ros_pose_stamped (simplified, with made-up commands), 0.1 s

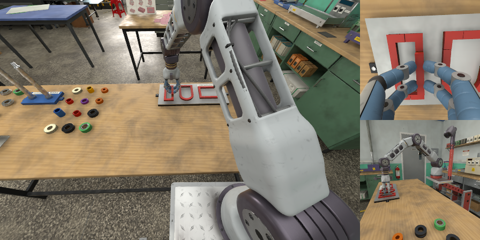R 910 232 50, 0 1 -100, 1 -100 -1, 8, tips 18 -12 146, 18 12 146, -18 13 146, -18 -11 147. Base. Head 0 53. Camera 280 189 566, 60 0 -80, -1 -100 0
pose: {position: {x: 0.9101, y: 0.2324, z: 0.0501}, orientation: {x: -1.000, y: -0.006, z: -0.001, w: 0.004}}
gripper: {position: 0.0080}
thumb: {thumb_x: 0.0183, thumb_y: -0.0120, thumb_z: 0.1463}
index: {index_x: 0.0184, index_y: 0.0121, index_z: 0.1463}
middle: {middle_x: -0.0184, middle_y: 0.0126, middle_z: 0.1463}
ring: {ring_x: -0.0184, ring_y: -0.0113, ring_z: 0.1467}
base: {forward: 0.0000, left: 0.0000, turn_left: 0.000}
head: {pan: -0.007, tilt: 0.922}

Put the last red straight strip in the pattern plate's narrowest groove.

pose: {position: {x: 0.9101, y: 0.2324, z: 0.0481}, orientation: {x: -1.000, y: -0.006, z: -0.001, w: 0.004}}
gripper: {position: 0.0000}
thumb: {thumb_x: 0.0183, thumb_y: -0.0017, thumb_z: 0.1418}
index: {index_x: 0.0184, index_y: -0.0043, index_z: 0.1397}
middle: {middle_x: -0.0184, middle_y: -0.0043, middle_z: 0.1390}
ring: {ring_x: -0.0184, ring_y: 0.0059, ring_z: 0.1393}
base: {forward: 0.0000, left: 0.0003, turn_left: 0.000}
head: {pan: -0.009, tilt: 0.923}
